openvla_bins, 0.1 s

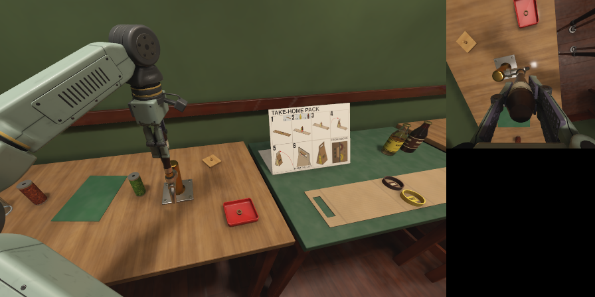R -169 -3 479, 0 80 60, -2 60 -80, 32. Base. Camera 1362, 0 -80 -60

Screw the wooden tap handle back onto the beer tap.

127 128 128 128 159 151 0 128 128 128
